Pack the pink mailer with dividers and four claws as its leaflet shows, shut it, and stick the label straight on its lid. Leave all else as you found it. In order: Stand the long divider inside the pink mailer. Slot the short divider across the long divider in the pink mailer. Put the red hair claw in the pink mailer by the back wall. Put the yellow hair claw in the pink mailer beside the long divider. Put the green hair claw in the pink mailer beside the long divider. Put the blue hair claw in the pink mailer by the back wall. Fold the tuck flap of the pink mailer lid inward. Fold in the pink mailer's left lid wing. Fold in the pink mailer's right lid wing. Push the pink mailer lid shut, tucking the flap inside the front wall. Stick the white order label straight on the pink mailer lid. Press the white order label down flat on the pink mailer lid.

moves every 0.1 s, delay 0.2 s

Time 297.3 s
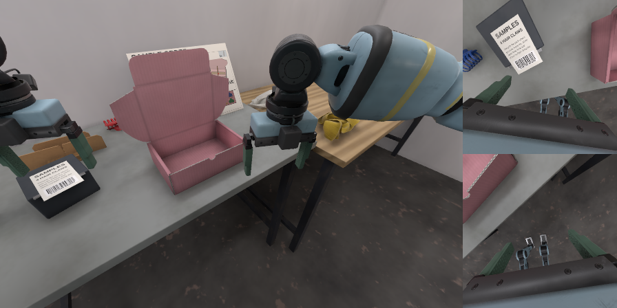C537 R524572329500600500598500519110e597527305 L417564318500600499598500520110e380521252 E489538

hold
R500497500e500503501 L500497500e499504501
R500491500e498507502 L500491500e499508504
R500484500e497506503 L500484500e499508505
R500478500501500500500e496501502 L500478499e501503506
R500473500e495494501 L500472500501500500500e502496505
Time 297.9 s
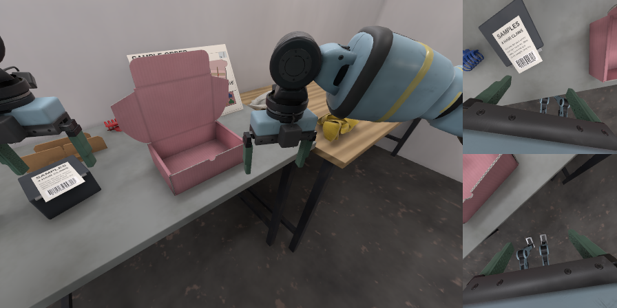C537 R524571330500600500598501520110e596531306 L416563319500600500598500519110e380524253 E489538

R500473499e494491500 L500473500e504493505
R500474500e495489500 L500475500e504490505
R500480500e496489499 L500480500e504490503
R500481500e496489499 L500480500e504490502
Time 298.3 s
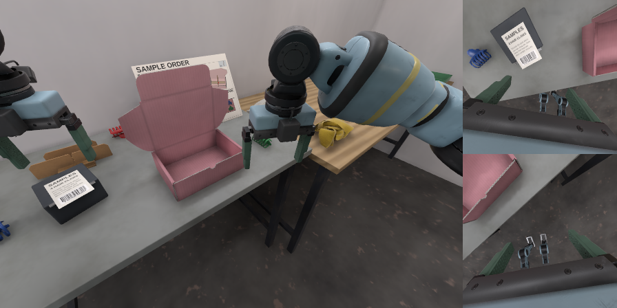C537 R523570332499600501598501520110e594539309 L416561322500600501598500519110e380533258 E489538

R500481500e496489498 L500481500e504490502
R500481500e496489498 L500482499e505490502
R500480500e496488497 L500481500e506489502
R500483500e495490497 L500483500e506488501
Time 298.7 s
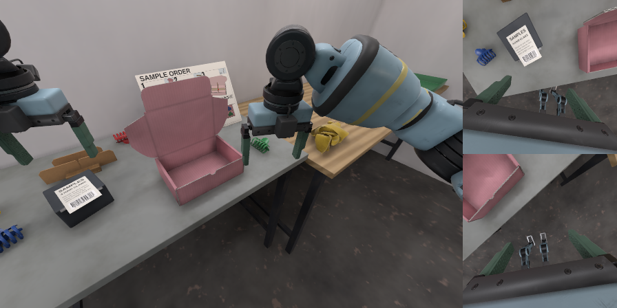C537 R523570335499600500598501520110e592543311 L415562324500600501598500520110e382538262 E489538

R500490500499500500500e495494496 L500489500499500500500e504487499
R500498500e495503498 L500498501
R500502501e496506500 L500503501
hold
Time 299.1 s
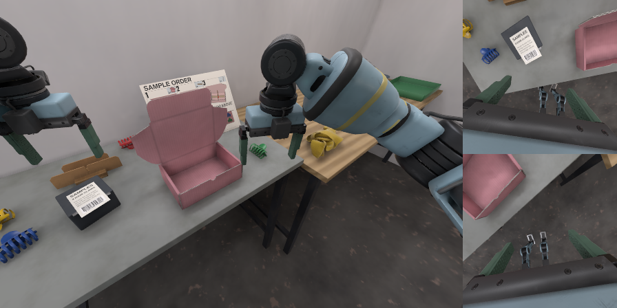C537 R522574339499600500598501520110e589549314 L414565329500600500598500520110e383543266 E489538

L500497500500500500500
hold
L500499499
L495502489e489498488
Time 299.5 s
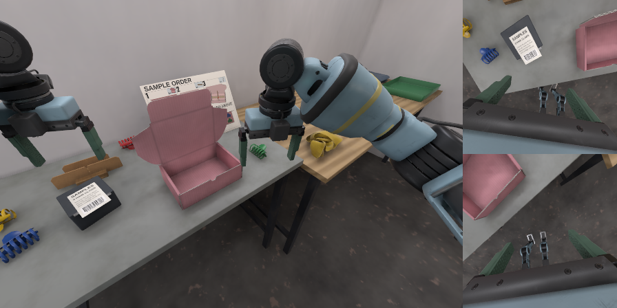C537 R522575340499600500598501520110e588551314 L414567329500600499598500520110e383543266 E489538

L488506476e478494475
L482509465e470491462
L480511459e469487455
L480512457500500500500e472492454
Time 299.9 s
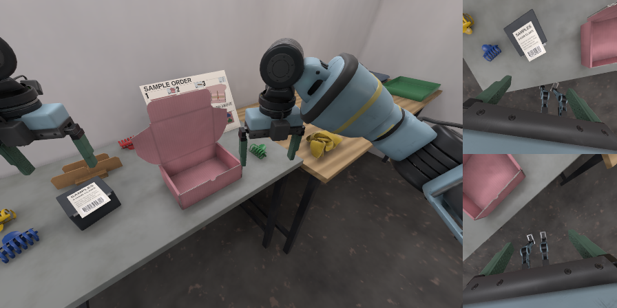C537 R522575340499600500598501520110e588551314 L411569322499600499598501520110e379542261 E489538

L480511457e476501455
L479512457e479505454
L479512457e482507453
L479512457
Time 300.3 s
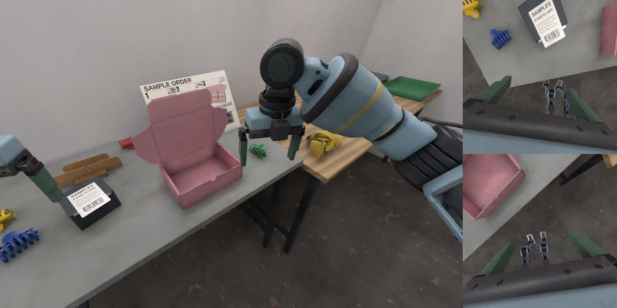C537 R522575340499600500598501520110e588551314 L403574303499600500598501519110e367539241 E489538

L479512457
L479512457500500500500
L480513457
L479512457
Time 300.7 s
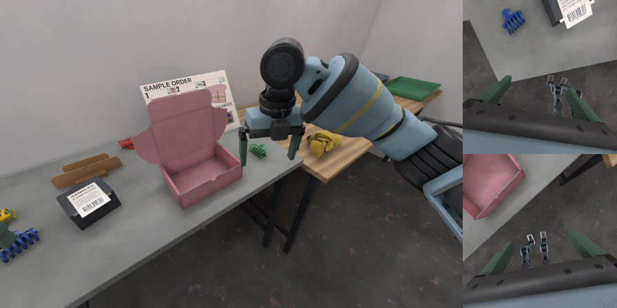C537 R522575340499600500598501520110e588551314 L394579284500600500598500519110e361542220 E489538

L479512458
L481511461
L484509466
L490506479
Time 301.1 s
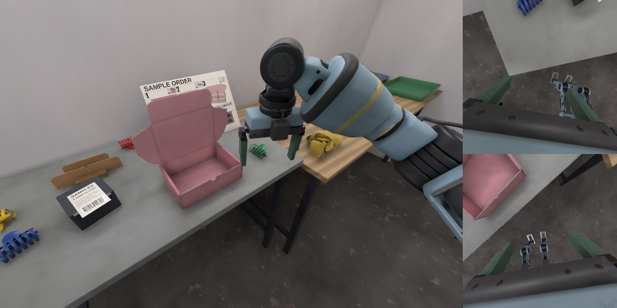C537 R522575340499600500598501520110e588551314 L385585265500600500598500519110e360545197 E489538

L496502492500500500500
hold
R500500500
hold
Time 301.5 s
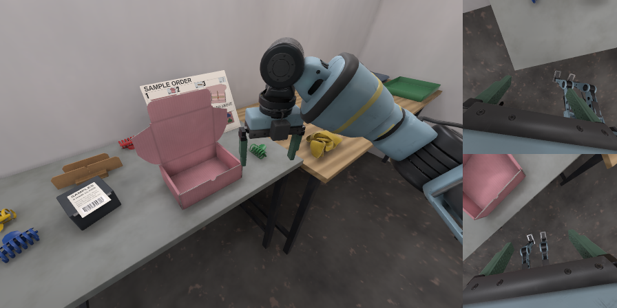C537 R522575340499600500598501520110e588551314 L382587257500600500598500519110e363546184 E489538

L500500500 B502498501
B506495502
B511491503
B516486505
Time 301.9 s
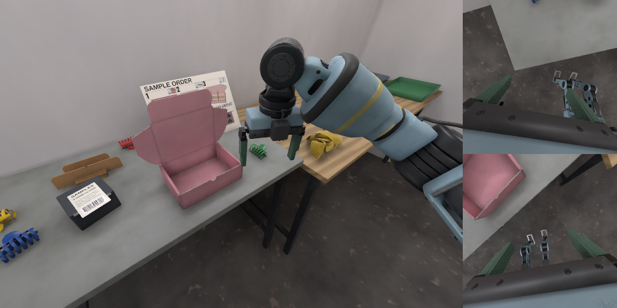C537 R522574340499600500598501520110e588551314 L382587258500600500598500519110e363546184 E489538

B521482507
B526479508
B530476509
B534472511
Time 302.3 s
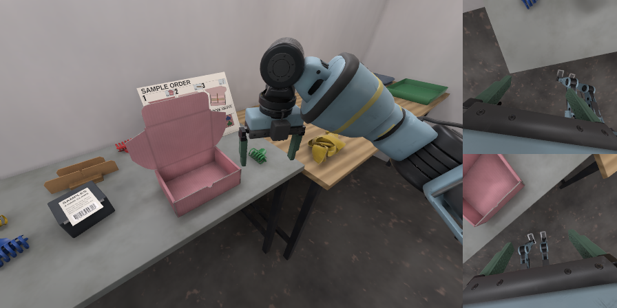C537 R522575339499600500598501520110e588551312 L382587258500600500598500519110e362546183 E489538

B537469512
B539467513
B542466513
B544465514
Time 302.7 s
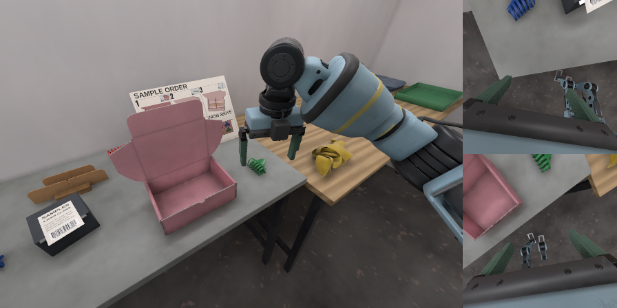C537 R522575339499600500598501520110e587551311 L382587257500600500598500519110e362546183 E489538

B545463514
B545463515
B545463515
B545463514
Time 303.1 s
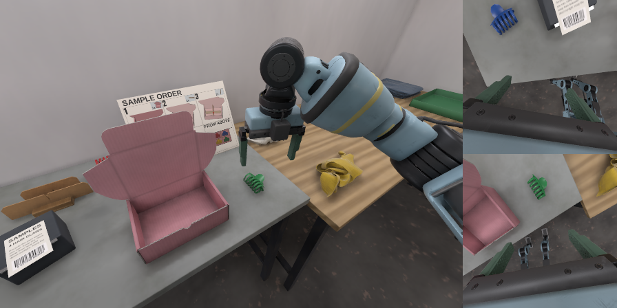C537 R522575339499600500598501520110e587551311 L382587257500600500598500519110e362546182 E490538

B544464514
B542466513
B540467513
B537469512
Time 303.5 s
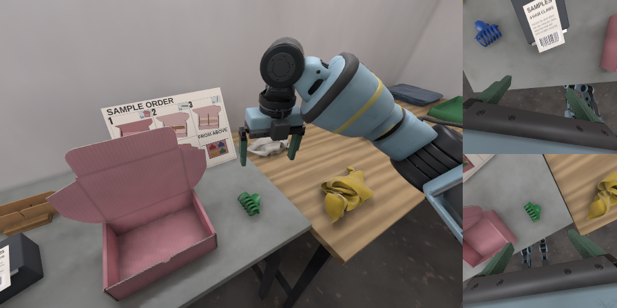C537 R522575339499600500598501520110e587551311 L382587257500600500598500519110e361546182 E489538

B533472511
B529476509
B526479508
B522482507
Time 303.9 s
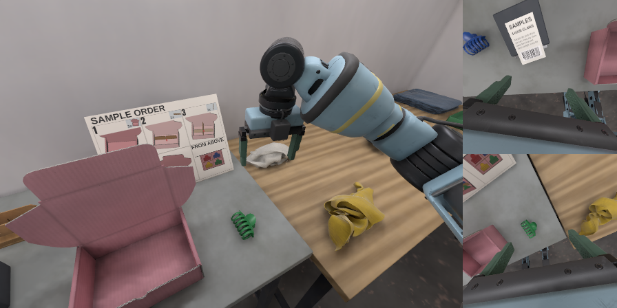C538 R522575339499600500598501520110e587551312 L382586257500600500598500519110e362546182 E489538

B517486506
B511490504
B506495502
hold
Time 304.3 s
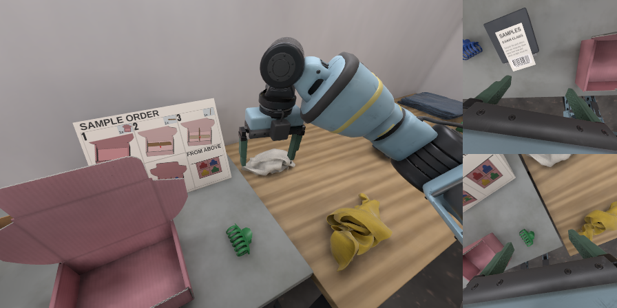C538 R522575339499600500598501520110e587551313 L382586257500600500598500519110e362546183 E489538

hold
hold
hold
hold
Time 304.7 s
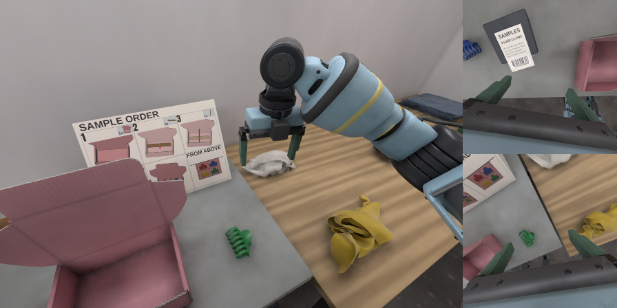C537 R522575339499600500598501520110e588551314 L382587257500600500598500519110e363546184 E489538

E506501
E527507
E558515
E586522
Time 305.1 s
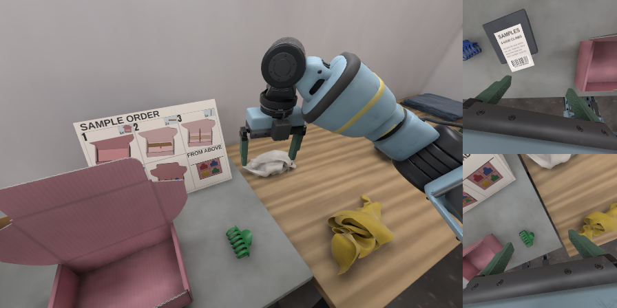C538 R523575339499600500598501518110e589551313 L382587259500600500598500518110e363546186 E490539

E598524
E588522
E559515
hold
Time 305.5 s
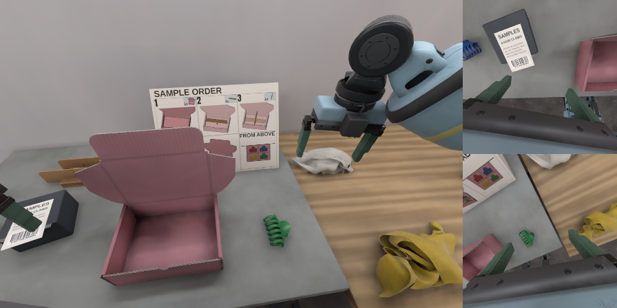C543 R559573327499600500599501484110e611549279 L399585299500600500599500484110e355544237 E510544

hold
hold
hold
hold
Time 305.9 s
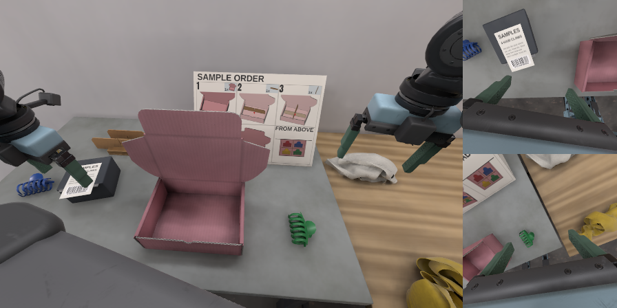C545 R572572317499600500595501469110e617549263 L410584315500600500595500469110e358543260 E519546

hold
L497504515500509500460
L494507531500518500460
L492510542500523500460
L491511547500526500460
L490512548500527500463
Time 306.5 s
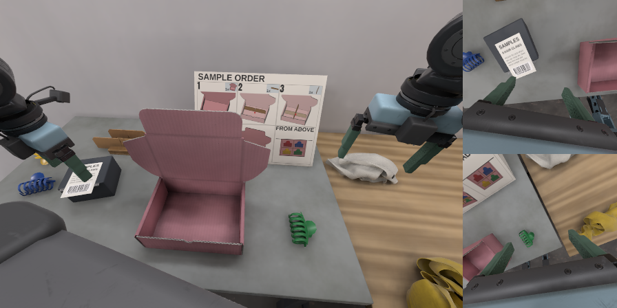C545 R572572317499600500595501469110e617549263 L409586321500600500590500457086e359543264 E519546

L490512549501528500500
L490512549501528501500
L491512549501528501500
L491512549501528500500
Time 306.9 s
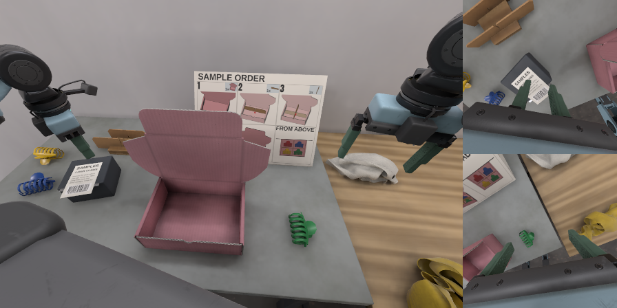C545 R572572317499600500595501469110e617549263 L404591342501600499566499425035e364544277 E519546

L491512548501528500500e522502532
L490514547501528500500e525501533
L491516546501528500500
L492517538501523501500
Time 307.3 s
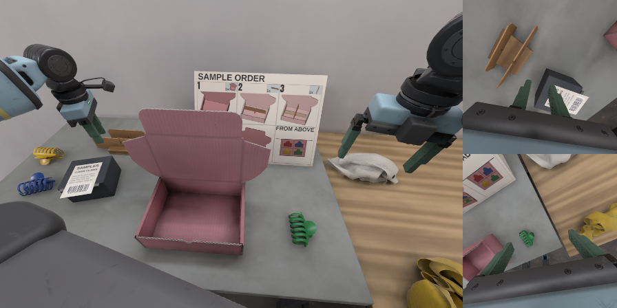C545 R572572317499600500595501469110e617549263 L400596362500600499529499404035e372546291 E519546

L495515528502517501500
L497509515501509500500
L499503505501503500500
hold
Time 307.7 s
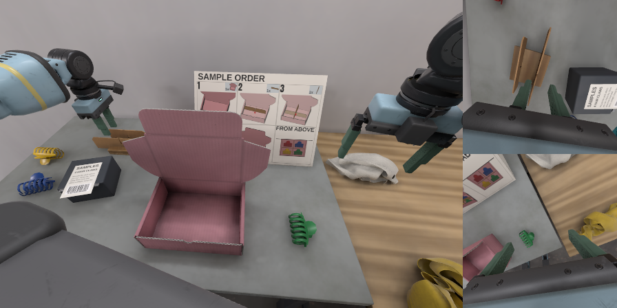C545 R572572317499600500595501469110e617549263 L396603379500600499495499400035e383548303 E519546

hold
L502511501
L504522502500501500500
L504528502
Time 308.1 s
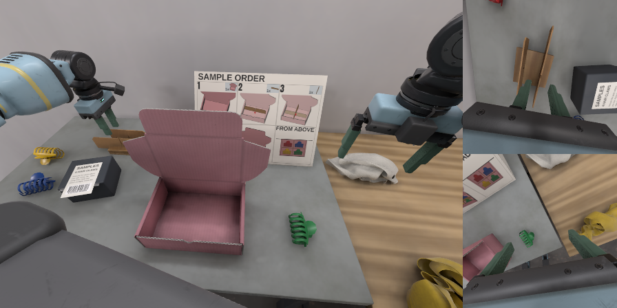C545 R572572317499600500595501469110e617549263 L396604380500600500492500400035e384548304 E519546

L503529501
L501528500
L500523500
L500513501
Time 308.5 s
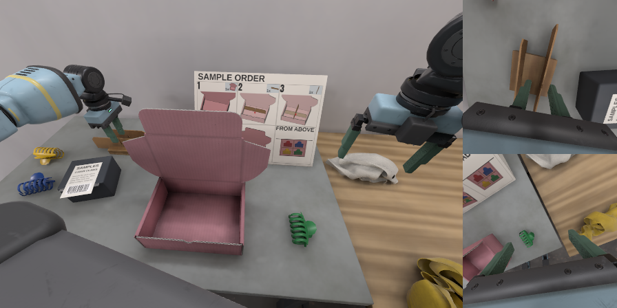C545 R572572317499600500595501469110e617549263 L397615381500600500492500400035e385552305 E519546

hold
L500500500
L500500499500500501465
hold
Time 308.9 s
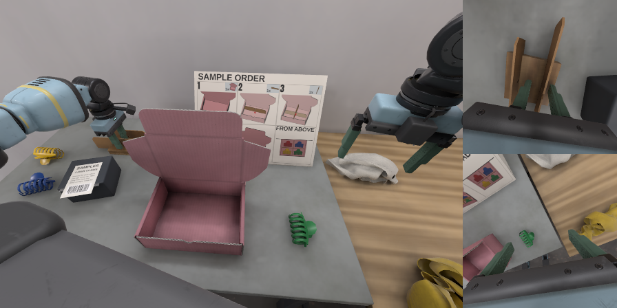C545 R572572317499600500595501469110e617549263 L398622381500600500492500400035e386555306 E519546

L500500500500500500500
hold
hold
hold
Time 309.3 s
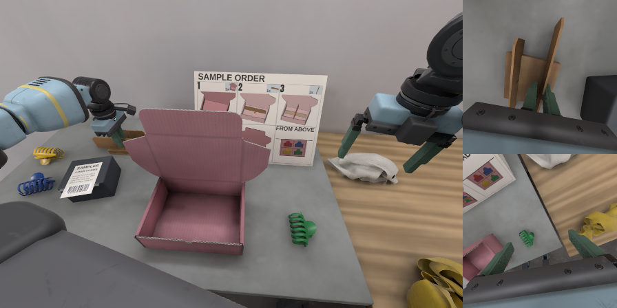C545 R572572317499600500595501469110e617549263 L398622381500600500491500400005e386555306 E519546

hold
hold
hold
L500486500
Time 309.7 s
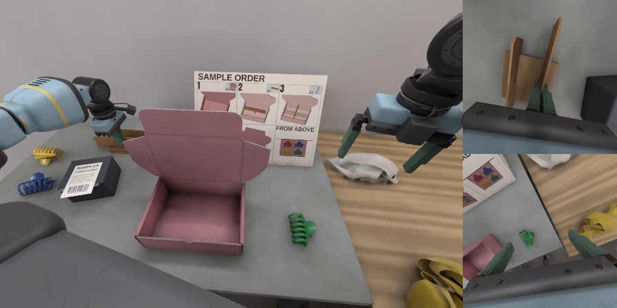C545 R572572317499600500595501469110e617549263 L398622381500600500491500400003e386555305 E519546

L500473500e497487500
L500465500
L501462499
L502458495500500499500
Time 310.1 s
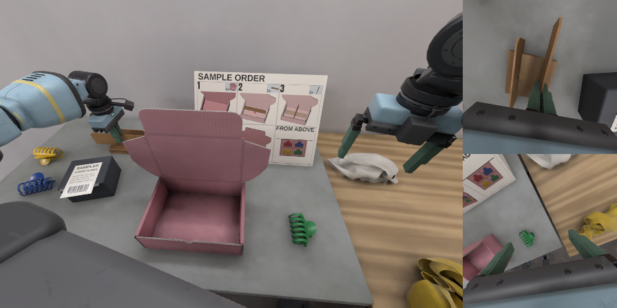C545 R572572317499600500595501469110e617549263 L397616381500600500492500400003e385552305 E519546

L503457490500500498500
L507459480500500497500
L511461471500500495500
L513465464500500493500
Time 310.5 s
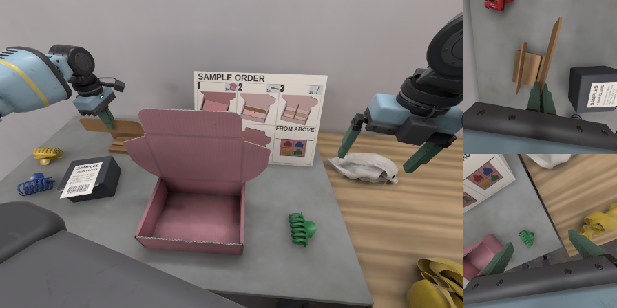C545 R572572317499600500595501469110e617549263 L398598379501600501492501400003e382546303 E519546

L514468460500501492500
L515471458500501490500
L514472457500500489500
L512472457500500487500
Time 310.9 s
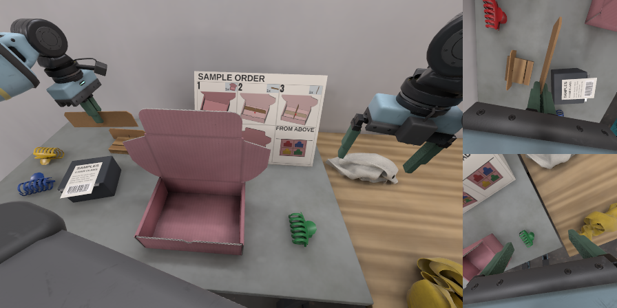C545 R572572317499600500595501469110e617549263 L404583364510600502491503400003e373543292 E519546

L510472456500500486500
L512474456500500488500
R498500499500499500460 L516477456500500492500
R489502498501492502460e502494498 L523481457
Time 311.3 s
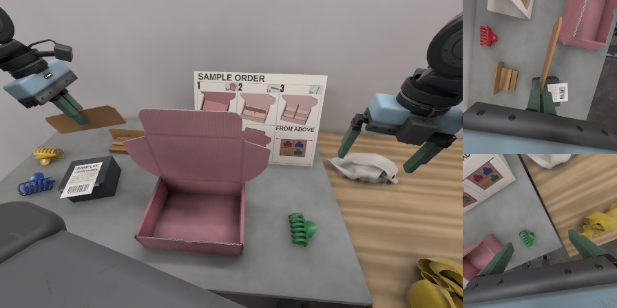C545 R572572317499600500595501469110e617549263 L409570345527596503492506400003e364542278 E519546

R477505495502484504460e503489497 L528485459499500501500
R465507492503476506460e502486498 L533489462498500504500
R456509489503470508462e498491502 L537493465498500506500
R452510488504467508500e493502507 L541497470498500507500
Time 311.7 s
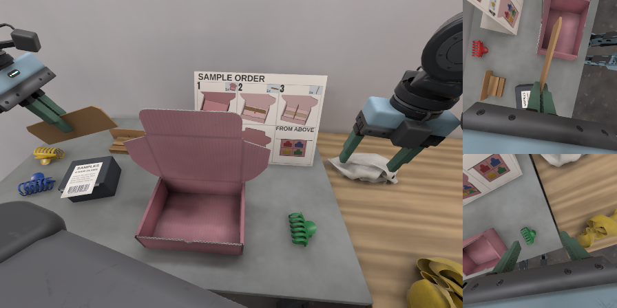C545 R567573316496600501598504481074e618546262 L419562327532595504493507400003e360542268 E519546

R451510488504466508500 L544500474498499508500
R451510488506466509500e492509508 L547504480498499508500e523491543
R452509488508467508500e487515511 L548508486499500508500e530488547
R452509488509468508500e483519513 L549513491499500508500e536489548
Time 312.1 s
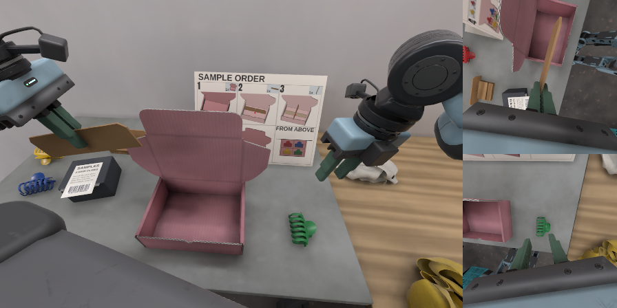C545 R547578311484599502595515528036e615546265 L436560314521598502493504400003e364540278 E519546

R451509490510467508500 L547518495499499507500
R451507495511467508500 L544524499499499506500
R450506500511466508500 L541530501500500505500
R451504508513467508500e470519516 L535537503500500504500
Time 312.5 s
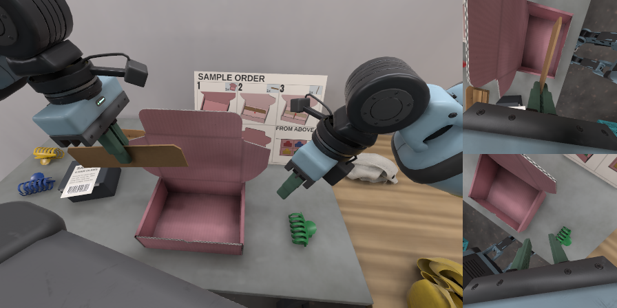C545 R526581305470595503567518572036e608553270 L456565310509600501494501400003e379535299 E519546

R454503513514469508500e470516514 L529542503500500503500
R463501514512475507500 L521546503500500502500
R475500512509483505500 L514547503500500501500e513518508
R487500507505491502500 L509543502500500501500
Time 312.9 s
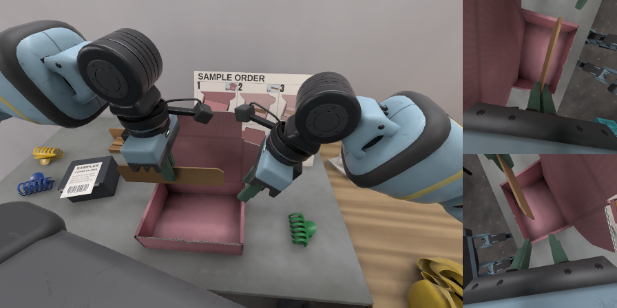C545 R505583307457590503522508597036e595559277 L472581311502600500494500400003e395539312 E519546

L505533501
L502518500
L500506500
hold
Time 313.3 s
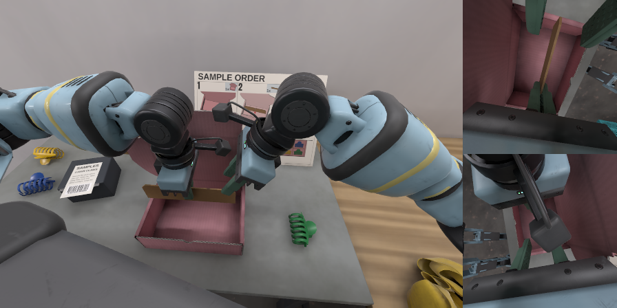C545 R498583310453588503506500600036e590560279 L476599311500600500494500400003e400547315 E519546

hold
hold
R496510500500500501500
R492520500
R491525501
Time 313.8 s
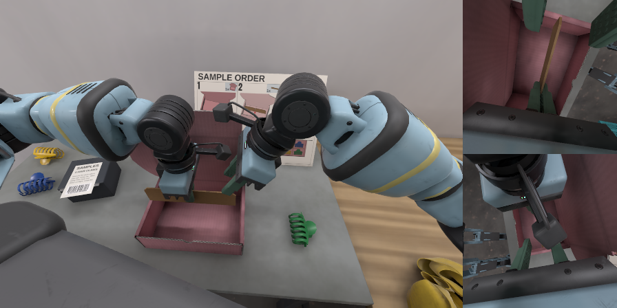C545 R498583310453588503506500600036e591560279 L477600312500600500494500400003e400547315 E519546

R492525501
R493525500
R495521501
R497512500
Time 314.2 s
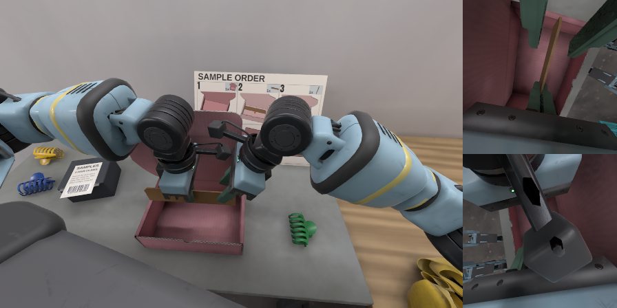C545 R495593310452588503506500600036e589566278 L476600312500600500494500400003e400547315 E519546

R499504500
hold
R500500500499500500465
hold
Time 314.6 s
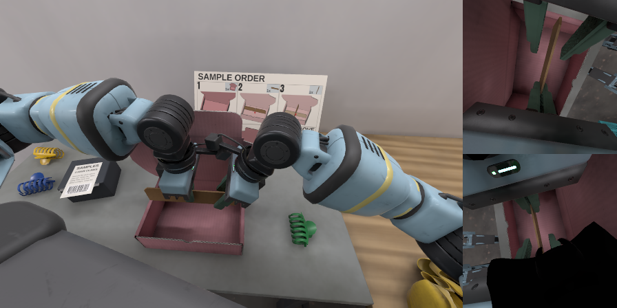C545 R493598310452588503506500600036e588569278 L476600312500600500494500400003e400547315 E519546

hold
hold
hold
hold
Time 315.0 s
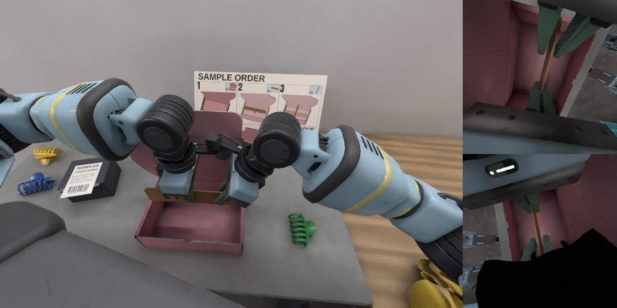C545 R493599310452588502506501600007e587569278 L476600312500600500494500400003e400547315 E519546

L500500500500500500532
hold
hold
hold
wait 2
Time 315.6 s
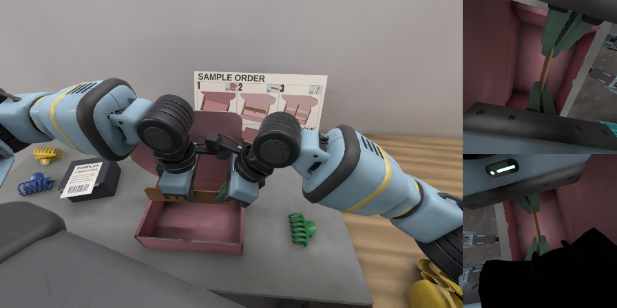C545 R493598310452588502506501600003e587569278 L476600312500600500494500400003e400547315 E519546

hold
hold
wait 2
R503507499 L500487500
R505515498500501499500 L500473500
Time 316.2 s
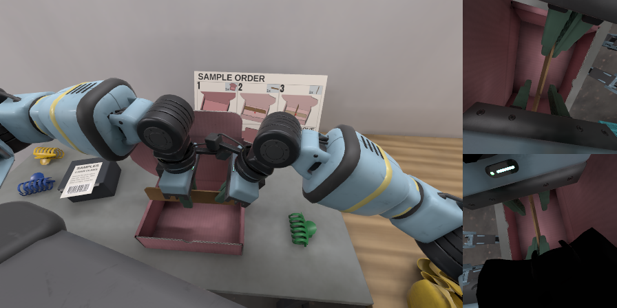C545 R493598310452588502506501600003e587569278 L476600312500600500494500400035e400547315 E519546

R505523498 L500464499
R502528499 L498460498
R500530500 L493456497499500499500e496478496
R500530500e501512495 L486454495e487477491
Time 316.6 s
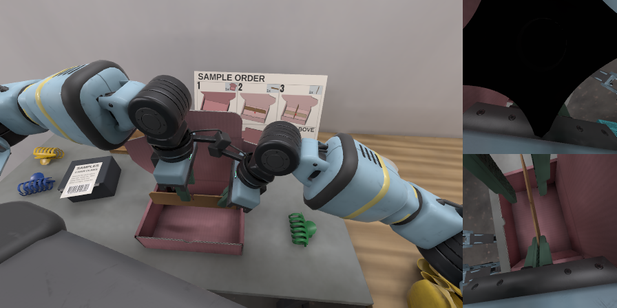C545 R494604310453588503507501600003e589572276 L476590311500600500494500400035e400543316 E519546

R500524500 L475458494499500497500e476483483
R501518500 L466465494499500495500
R500514500 L457477499498500494500
R500511500 L454487507498501494500
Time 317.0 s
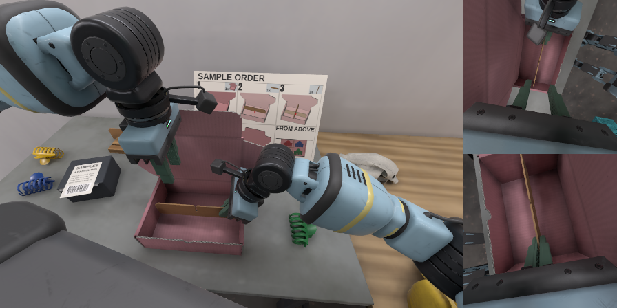C545 R494616310452588503507501600003e589578274 L470571310503600499494500400035e394534311 E519546

R500505500 L456494519498501494500
L460498528498500494500
L464502535498500495500
L467505539499500497500
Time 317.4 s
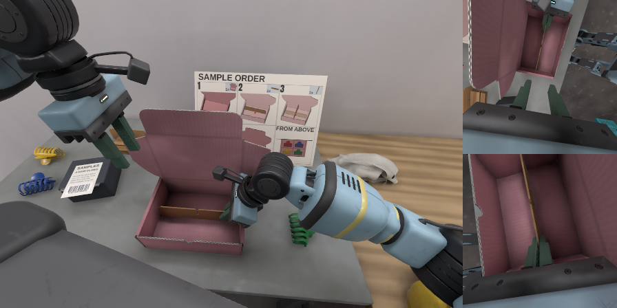C545 R495621310452588503507500600003e589580273 L452564313512599497493498400035e376537296 E519546

L470509542500500498500
L472512543500500498500
L474516542
L476520542501501501500
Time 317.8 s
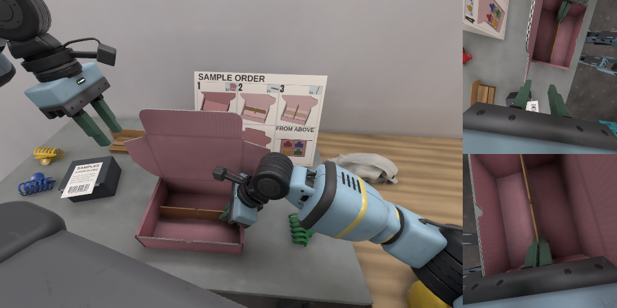C545 R495621310452588503507501600003e589580273 L437566329519598495493496400035e370541288 E519546

L477523542501501503500e506502509
L477525541501500504500e508501511
L478526541502500505500
L480527542503501506500
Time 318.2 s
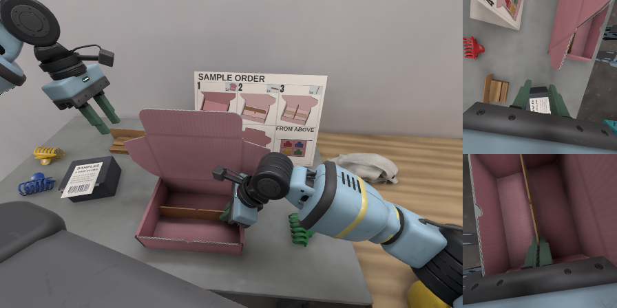C545 R495621310452588503507501600003e589580273 L425574346519598494492496400035e371542290 E519546

L481525544503501506500
L482523546502500506500
L483521547502500506500
L484520547503500506500
